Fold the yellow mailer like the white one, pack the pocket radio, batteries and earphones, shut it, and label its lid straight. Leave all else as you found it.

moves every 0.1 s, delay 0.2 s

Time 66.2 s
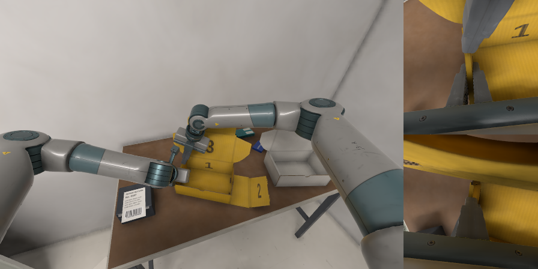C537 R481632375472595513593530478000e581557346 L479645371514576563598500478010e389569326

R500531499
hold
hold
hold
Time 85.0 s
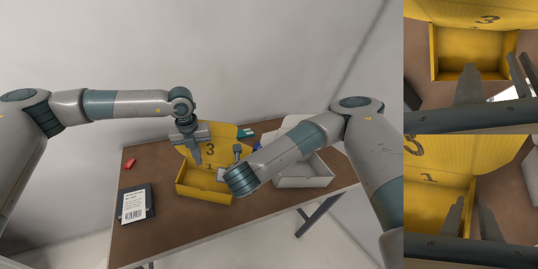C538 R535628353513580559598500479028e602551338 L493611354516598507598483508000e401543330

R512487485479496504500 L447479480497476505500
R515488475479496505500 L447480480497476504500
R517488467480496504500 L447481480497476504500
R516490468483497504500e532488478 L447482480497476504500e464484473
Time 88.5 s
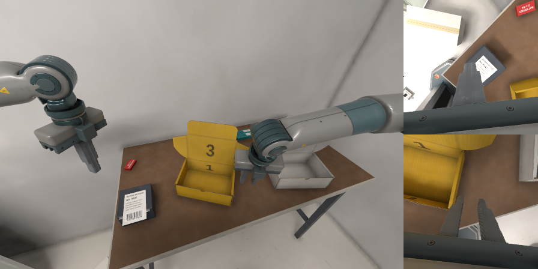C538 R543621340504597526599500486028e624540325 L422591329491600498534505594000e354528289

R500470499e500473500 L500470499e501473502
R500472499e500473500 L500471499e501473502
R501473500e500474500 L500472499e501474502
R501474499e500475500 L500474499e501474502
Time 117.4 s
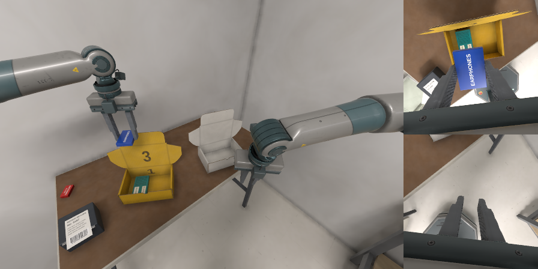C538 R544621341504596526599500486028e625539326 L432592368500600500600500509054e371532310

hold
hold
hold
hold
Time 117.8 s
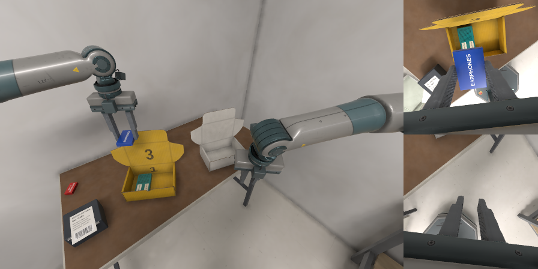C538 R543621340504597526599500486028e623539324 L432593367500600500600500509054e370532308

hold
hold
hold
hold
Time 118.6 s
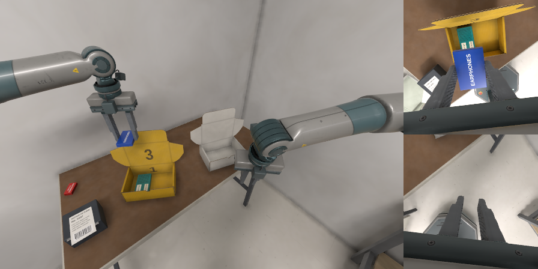C538 R543621340504597526599500486028e624539325 L433595367500600500600500509054e371533309

L523565503
L525568503500499500500e517532519
L526569503
L525568503501498500500
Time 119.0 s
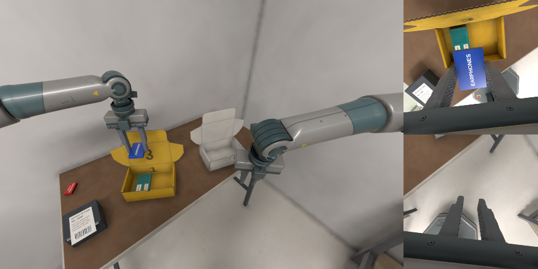C538 R543621340504597526599500486028e624539324 L440615369500600500599500510054e374543314

L524568502
L522567502
L519565502
L515562502500499500500
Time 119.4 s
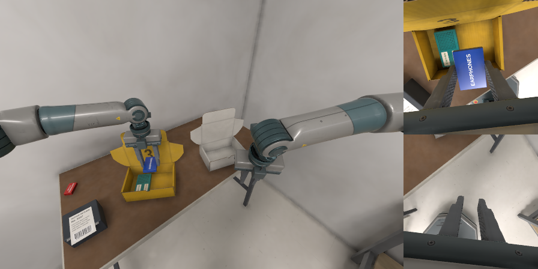C538 R543621340504597526599500486028e624539324 L448640370500600500599500512054e380554320

L510559500
L506556500e515531506
L502553499
L500549499
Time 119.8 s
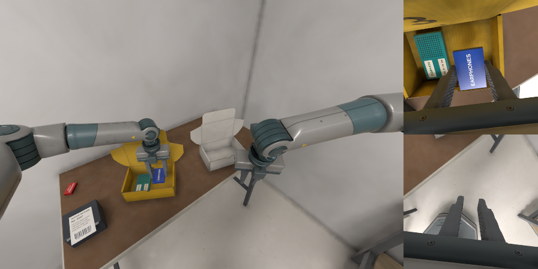C538 R543621340504597526599500486028e624539324 L452657371499600499599501513054e386566322

L500540499
L499530499
L500517499
hold
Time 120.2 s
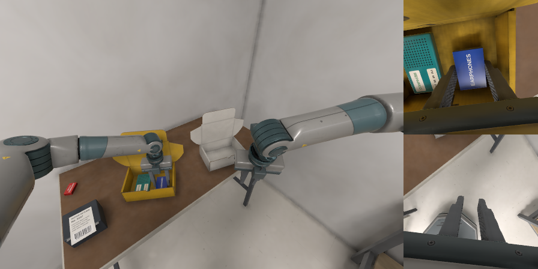C538 R543621340504597526599500486028e624539324 L452672371499600499599501513054e389574323

hold
hold
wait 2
L500500498500500500512
hold
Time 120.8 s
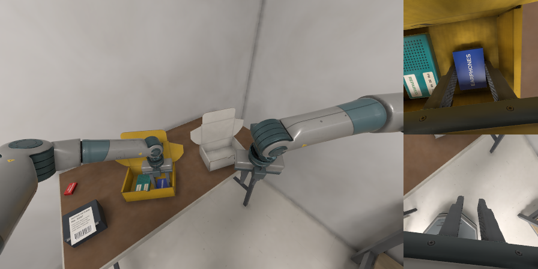C538 R543621340504597526599500486028e624539324 L452673371500600500599500513054e389575323

hold
hold
L499494499
L499486499
L499473499
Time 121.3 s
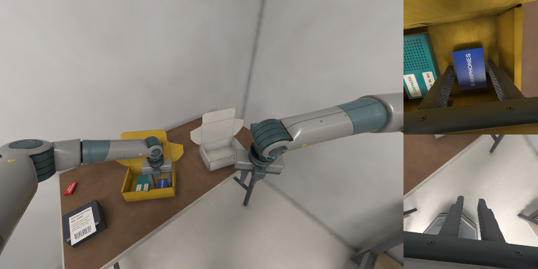C538 R543621340504597526599500486028e624539324 L452674370500600500599500513066e389575323

L499460499
L497450498
L494444497500498500500
L483447493501493501500
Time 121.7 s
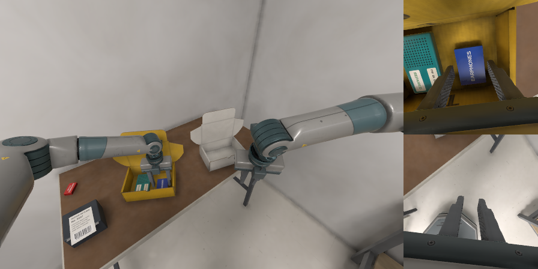C538 R543621340504597526599500486028e624539324 L452663370500600500599500513066e386569322

L467455488502486502500
L451466484502480503500e464477476
L442473481503477503500e458480469
L438478479502476504500
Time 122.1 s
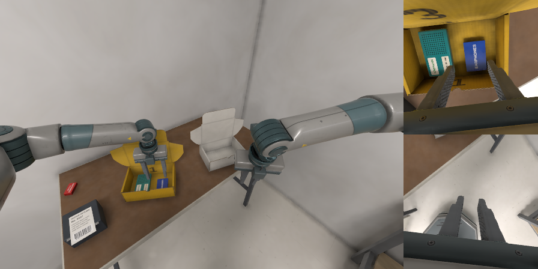C538 R543621340504597526599500486028e623539324 L445649368498600501598501521066e377560317

L437483478502475504500
L437485479502475505500
L437488478503475505500
L437489478503476505500
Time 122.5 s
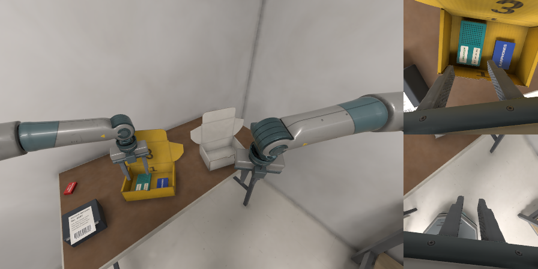C538 R543620340504597526599500486028e624539324 L426641362494600503588504547066e364554306

L437490477503476505500e469493461
L437490478503476505500
L437492480503475505500
L439495484503475505500
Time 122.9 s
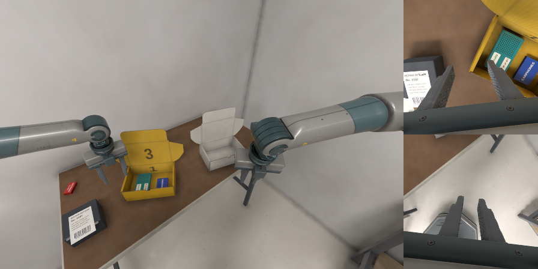C538 R543620340504597526599500486028e624539325 L405638356488599504572506569066e353553293

L440499490502475505500
L442503497503475505500
L444509504503476505500
L446514511503476505500e498505498
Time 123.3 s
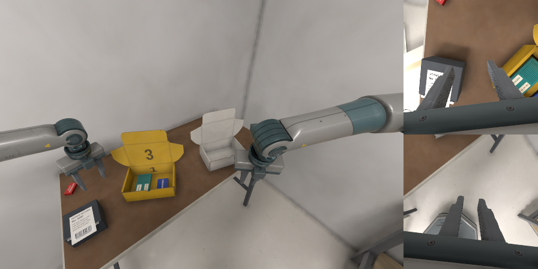C538 R543621340504597526599500486028e624539325 L383638352481598503546506588066e347554282

L448518517503476505500e504506507
L449522521503475505500
L450524524504475505500
L451525525504476505500
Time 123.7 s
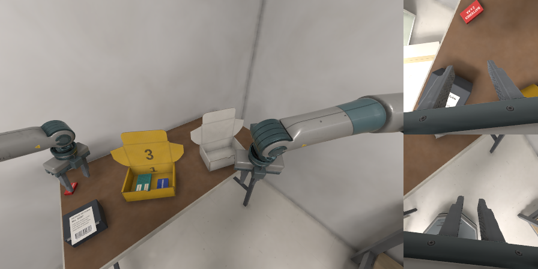C538 R543621340504597526599500486028e624539325 L366644357476597500520505598066e347556282

L452524526504476505500
L457522523503479505500
L465518519503482504500
L476512514502488504500
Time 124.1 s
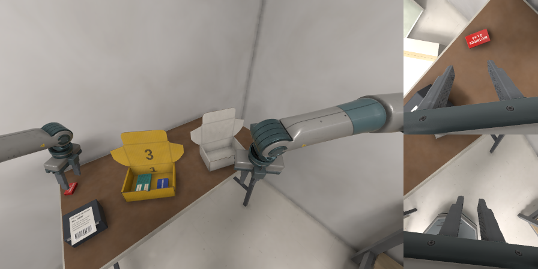C538 R543621340504597526599500486028e624539325 L350652365472596495493503600066e351560288

hold
hold
hold
L501499499501500500500
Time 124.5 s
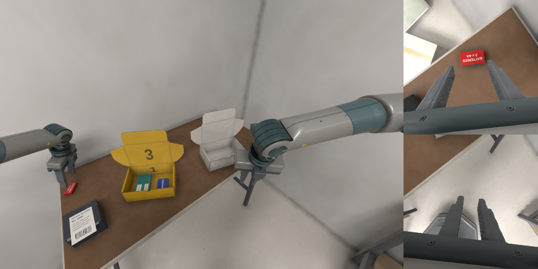C538 R543621340504597526599500486028e624539324 L344655368470595494482501598066e353563292

hold
hold
L497510499500500500526
L493522498
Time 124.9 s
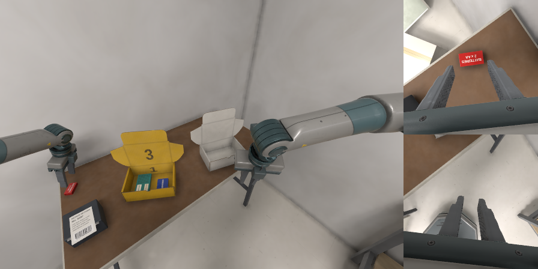C538 R543621340504597526599500486028e624539325 L344656368470595494482500598066e353563292

L490534497
L488539497
L489537498
L491531498
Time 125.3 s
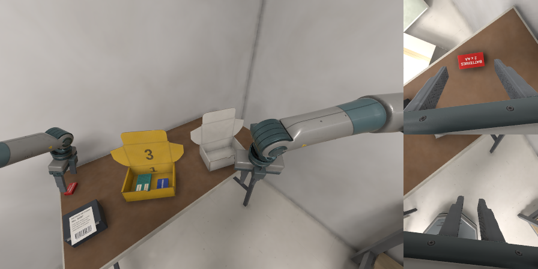C538 R543621340504597526599500486028e624539325 L341665368470595494482501598092e355567293

L494519498
hold
hold
L501499499
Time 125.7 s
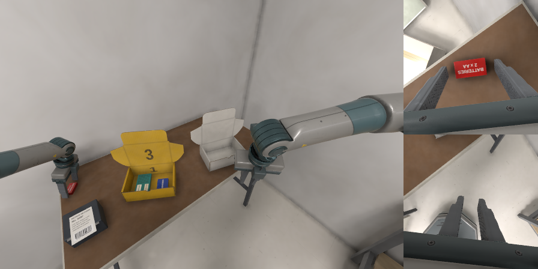C538 R543621340504597526599500486028e624539325 L338673368470595494482501598092e356572294

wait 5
L502498499
hold
hold
hold
L501498499500500500467
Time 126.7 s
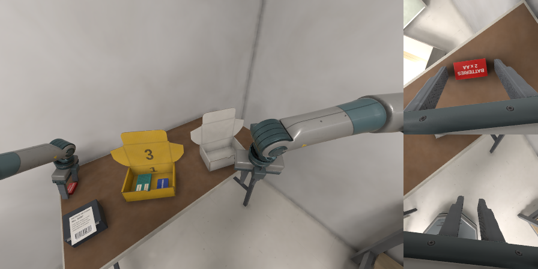C538 R543621340504597526599500486028e624539325 L338673368470595494482500598092e356572294

hold
hold
hold
hold
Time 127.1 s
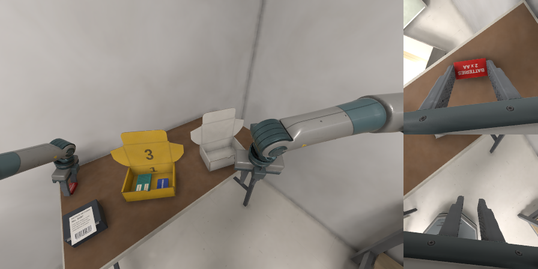C538 R543621340504597526599500486028e624539325 L338673368470595494482501598061e356572294

L501498499501500500496
hold
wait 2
L501487499
L504476498500502500500e496486498
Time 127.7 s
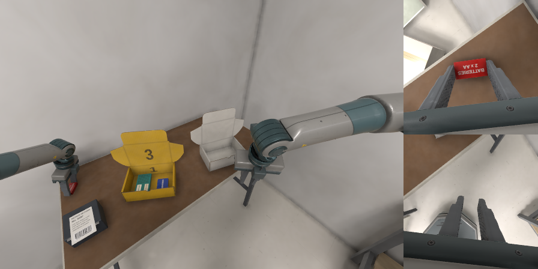C538 R543621340504597526599500486028e624539325 L338673368470595495482500598061e356572294

L516465494500507500500
L530462488499514500500
L544463484499520500500
L551465482499523500500
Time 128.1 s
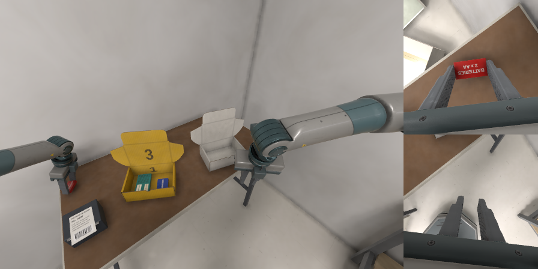C538 R543621340504597526599500486028e624539324 L342664366469595497488500599061e353566290

L554468481499525500500
L555469481500525500500
L556471482500525500500
L558472485500525499500
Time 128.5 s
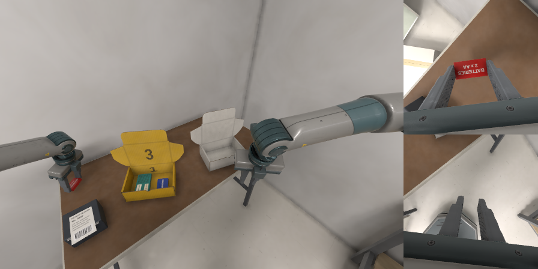C538 R543621340504597526599500486028e624539325 L358654361469595505515500599061e348560284

L560475490499525499500e502487505
L562479495499526500500
R501499499 L564483502499526500500
L566487507499526500500
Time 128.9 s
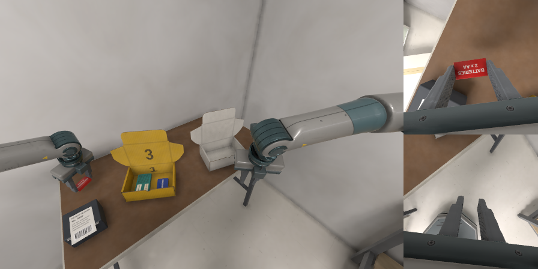C538 R543621340504597526599500486028e624539325 L377646358472595513542500591061e347556283

L568490513500525499500
L570493516500525499500
L571495518500525500500e529499541
L571496519500526500500e533498542
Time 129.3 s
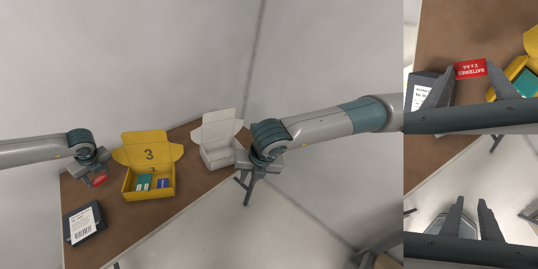C538 R543621340504597526599500486028e624539325 L398642361477595520566500575061e353555292

L571497521500526500500e537497543
L570499523500526500500
L567503527500525499500
L564506531500525499500
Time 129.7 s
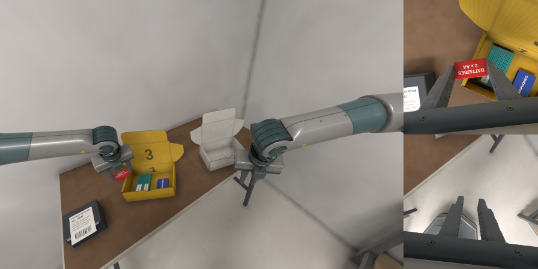C538 R543621340504597526599500486028e624539325 L418642366482595525583501556061e364554305

L560510536500525499500
L556511538501524499500
L547511534501521499500
L536509527501516500500
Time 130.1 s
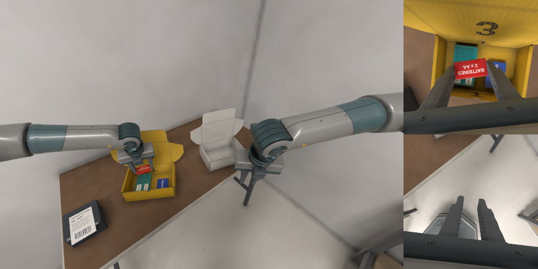C538 R543621340504597526599500486028e624539325 L439644377490595528595501531061e377556317

L521505516501510500500
hold
hold
hold
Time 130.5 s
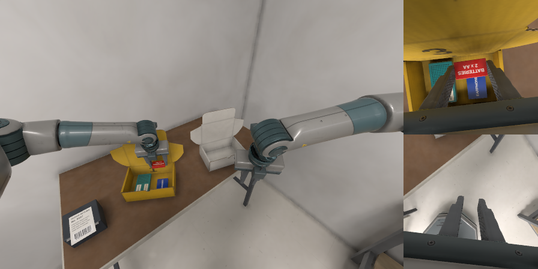C538 R543621340504597526599500486028e623539324 L450647385495595530599501513061e384558322

hold
L500499499
hold
hold
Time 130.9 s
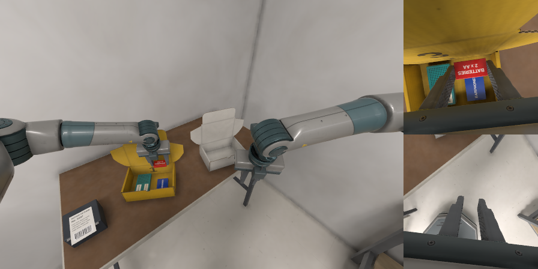C538 R543621340504597526599500486028e624539324 L450647386496595530599500513061e384558322

L499499499
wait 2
L497511500
L496523501e503513501
L496538501e506522502
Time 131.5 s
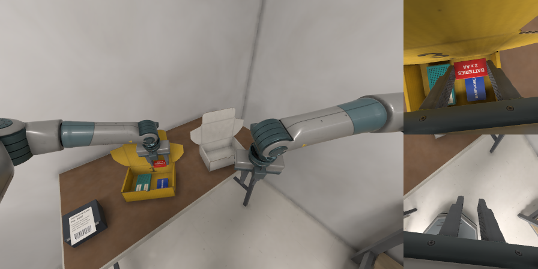C538 R543621340504597526599500486028e624539324 L450649386496595530599500513061e384559322

L498545500e507525502
L499547499
L500545498501501500500
L500537498
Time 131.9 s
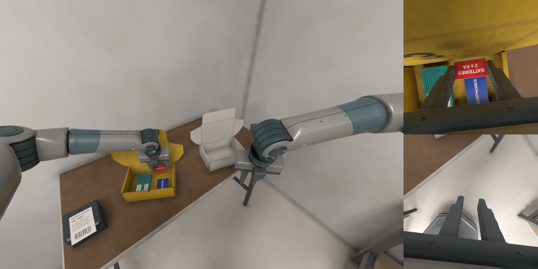C538 R543621340504597526599500486028e624539324 L449663386496595530599500513061e385566322

L501527499
L500516499
hold
hold
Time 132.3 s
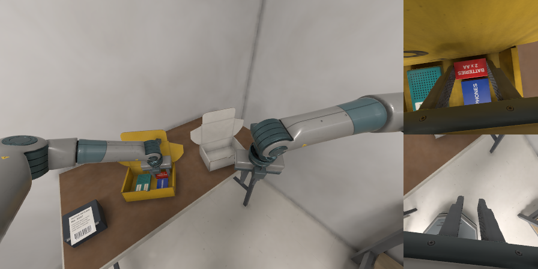C538 R543621340504597526599500486028e624539324 L449672386496595530599500512061e387572322

hold
R500500499500500500512 L499500499500499500512
hold
L499500499
